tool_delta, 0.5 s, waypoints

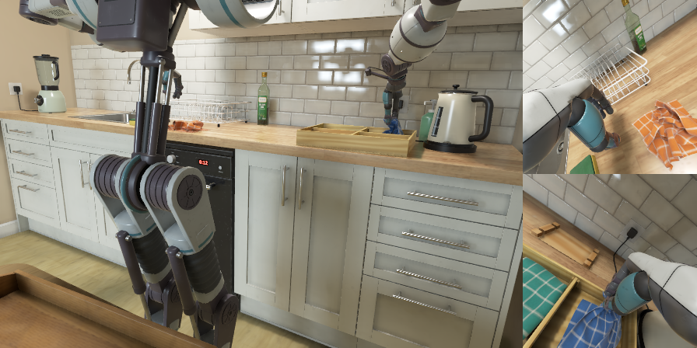R 526 120 1398, 1 100 1, 48 -1 88, 0, tips 21 45 154, 29 63 155, 6 67 155. L -442 56 1723, -1 100 0, -47 0 -88, 45, tips 22 -25 153, 30 -91 154, 5 -91 155. Base. Camera 1128, 1 25 97, 100 -3 0

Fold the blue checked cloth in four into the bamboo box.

R507486493495500500499t503532487i500479491m501489495 L500500500500500500501t500500500i500500500m500500500 B500500500
